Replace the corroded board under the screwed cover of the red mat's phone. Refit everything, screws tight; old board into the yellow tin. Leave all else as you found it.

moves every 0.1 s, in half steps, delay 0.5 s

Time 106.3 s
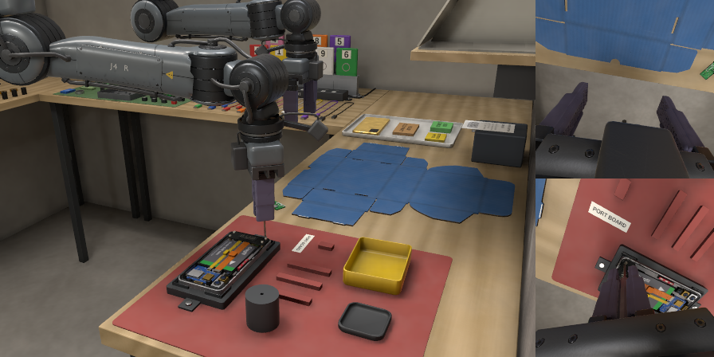C521 R494588434500600500511500401012e406521446 L515572525500600500455500411094e432521562

hold
hold
hold
hold
R503500500
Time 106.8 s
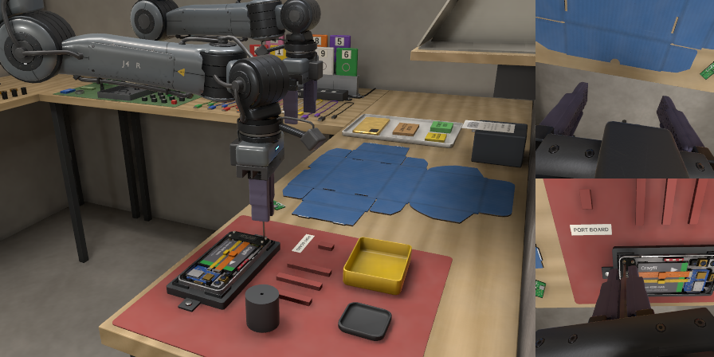C521 R494588434500600500471500404012e409521448 L515572525500600500455500411094e432521562

R506502500
R504504501
R501504501
hold
R500502500
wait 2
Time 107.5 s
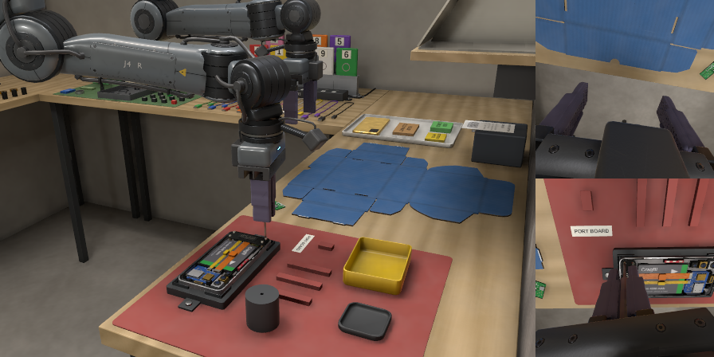C521 R495589434500600500472500404012e410521448 L515572525500600500455500411094e432521562

R500502500500476500500
R500502500500446500500
R500502500500420500500
R500502500500400500500
R500502500501392499500
R501502499501390499500
R501502499500390500500
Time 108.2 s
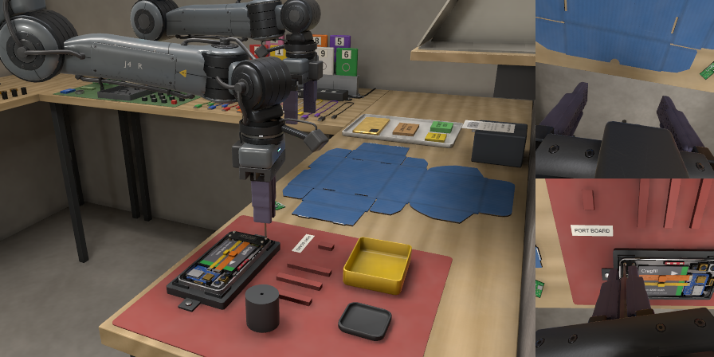C521 R495589434500600500479500402012e410521448 L515572525500600500455500411094e432521562

R501502499500390500500
R500502500499390499500
R500502500499390499500
R503502500500390500500
R503502500501392501500
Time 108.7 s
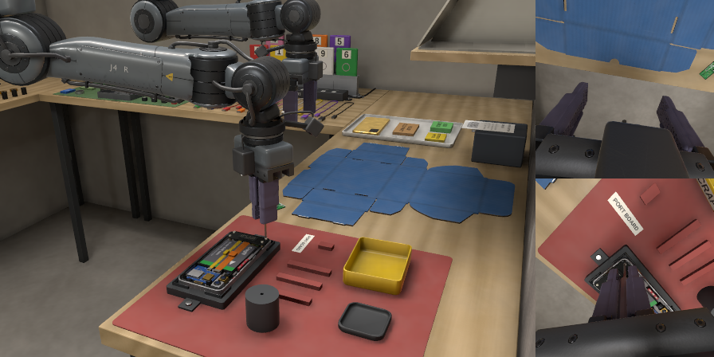C521 R495589434500600500557500418012e406521445 L515572525500600500455500411094e432521562

R503502500500392500500
R501502501500390500500e514496477
R501502501500390500500
R501502501500392500500
R501502501500392500500
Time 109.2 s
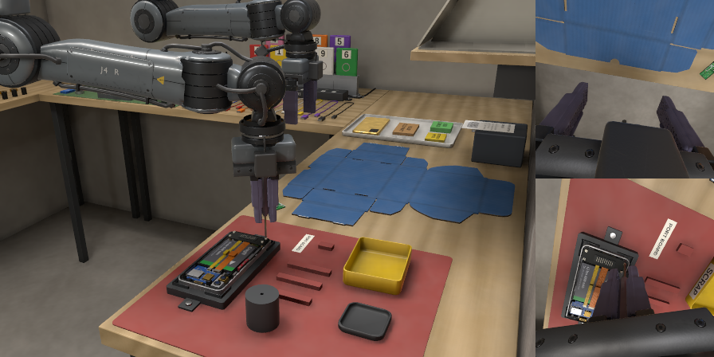C521 R495589434500600500598500520012e406522442 L515572525500600500455500411094e432521562

R501502501500392500500
R501502501500392500500e527488459
R501502501501390499500
R501502501501390499500
R501502501499392499500
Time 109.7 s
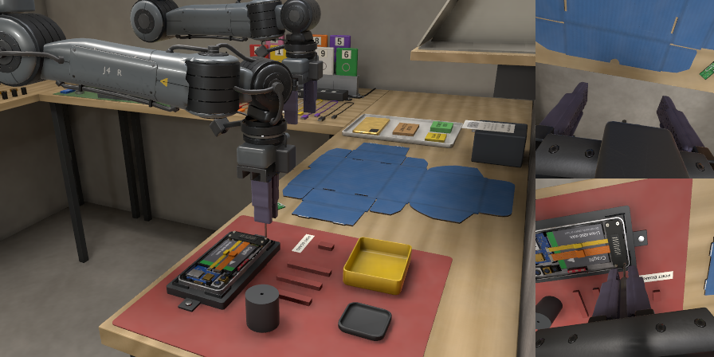C521 R495589434500600500532500595012e410520437 L515572525500600500455500411094e432521562

R501502501499392499500
R501502501500392500500
R501502501500392500500
R501502501501390499500
R501502501501392499500
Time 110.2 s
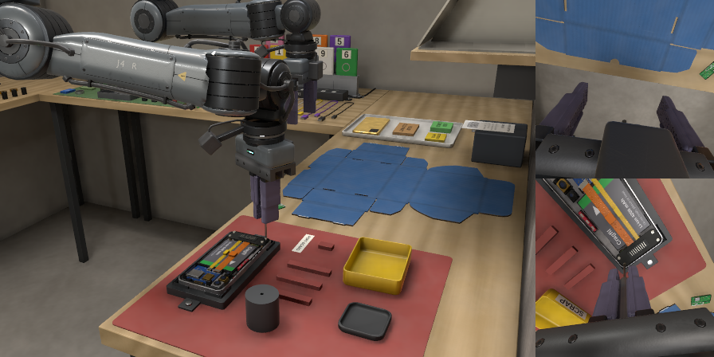C521 R495589434500600501433499574012e417517427 L515572525500600500455500411094e432521562

R501502501500392497500
R501502501500392497500e513480470
R501502501500392497500
R501502501500392500500
R503502500500390500500
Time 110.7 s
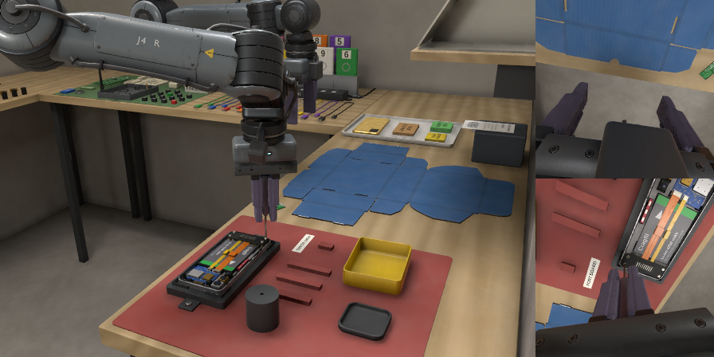C521 R495589434499600500401499490012e424510413 L515572525500600500455500411094e432521562

R503502500501390499500
R503502500500392497500
R503502500500392497500
R501502501500394500500e516480487
R503502500500412500500
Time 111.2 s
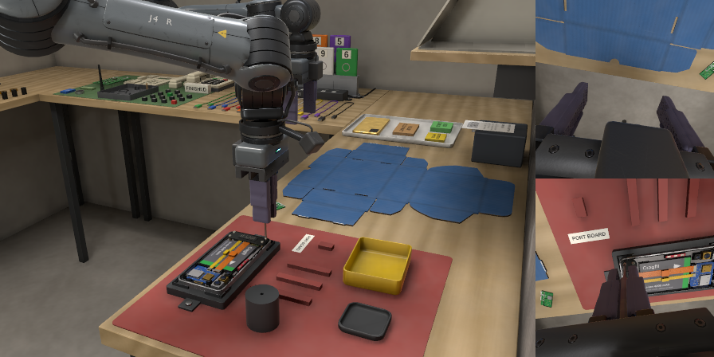C521 R494589434499600500469500405012e429503404 L515572525500600500455500411094e432521562

R501502501501436499500
R501502501501466499500
hold
R501502501500498500500
hold
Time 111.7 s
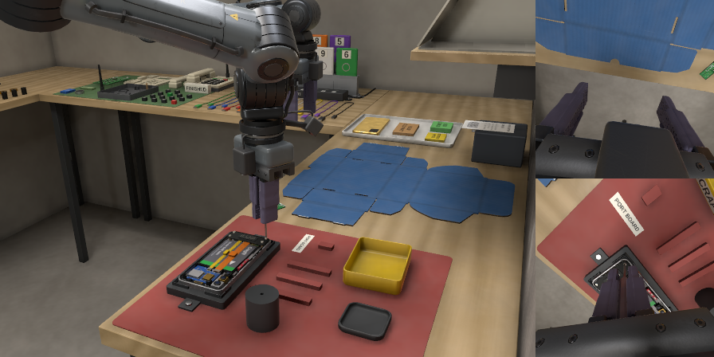C521 R494589434500600500567500425012e434496399 L515572525500600500455500411094e432521562

hold
R501498501500508500500
R501492501500518500500
R499492501501536499500
R496496501499556499500
